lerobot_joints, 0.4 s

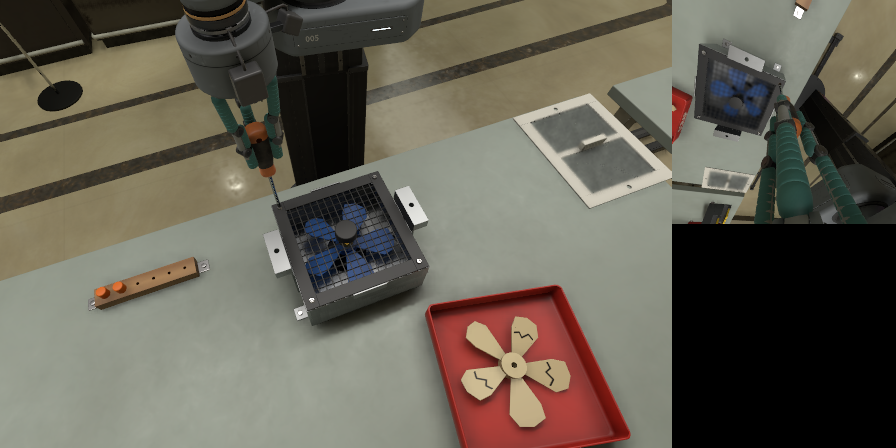R joints 71 -73 12 119 -15 57 -1, 406 -133 252, 1 0 -100, -21 -98 0, 31. Torso joints 871. Base. Camera 807 -63 687, -50 4 -86, 15 99 -4
{"j1.pos": 70.5, "j2.pos": -73.3, "j3.pos": 11.9, "j4.pos": 118.7, "j5.pos": -15.1, "j6.pos": 57.2, "j7.pos": -0.6, "grip.pos": 24, "t1.pos": 871.0, "forward.pos": 0.0, "left.pos": 0.0, "turn_left.pos": 0.0}

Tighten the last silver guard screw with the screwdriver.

{"j1.pos": 66.9, "j2.pos": -69.4, "j3.pos": 10.9, "j4.pos": 120.7, "j5.pos": -15.1, "j6.pos": 56.4, "j7.pos": 55.2, "grip.pos": 17, "t1.pos": 870.9, "forward.pos": 0.0, "left.pos": 0.1, "turn_left.pos": 0.0}
